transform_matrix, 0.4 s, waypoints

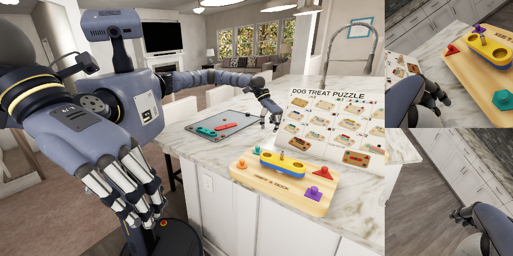R 366 -439 1233, 0 0 -100, 100 0 0, 96, tips 15 -12 123, 21 106 124, 4 106 125, -13 107 122, -28 104 102. L 575 257 1035, -8 -13 -99, -84 55 -1, 27, tips 15 -18 124, 15 -76 126, 7 -43 74, -10 -40 66, -21 -39 59. Base. Camera 540 -584 1409, -35 85 -40, 94 34 -9
right matrix: -0.001 1.000 0.000 0.366 1.000 0.001 0.001 -0.439 0.001 0.000 -1.000 1.233; gripper: 0.096; thumb: 0.015 -0.012 0.123; index: 0.021 0.106 0.124; middle: 0.004 0.106 0.125; ring: -0.013 0.107 0.122; little: -0.028 0.104 0.102
left matrix: -0.540 -0.838 -0.079 0.575 -0.828 0.546 -0.131 0.257 0.153 -0.006 -0.988 1.035; gripper: 0.027; thumb: 0.015 -0.018 0.124; index: 0.015 -0.076 0.126; middle: 0.007 -0.043 0.074; ring: -0.010 -0.040 0.066; little: -0.021 -0.039 0.059
base: 0.000 0.000 0.000

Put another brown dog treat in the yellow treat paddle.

right matrix: 0.000 1.000 0.000 0.366 1.000 0.000 0.001 -0.440 0.001 0.000 -1.000 1.233
left matrix: -0.620 -0.780 -0.079 0.521 -0.774 0.625 -0.102 0.346 0.129 -0.002 -0.992 1.029; gripper: 0.020; thumb: 0.015 -0.021 0.124; index: 0.015 -0.071 0.126; ring: -0.010 -0.041 0.066
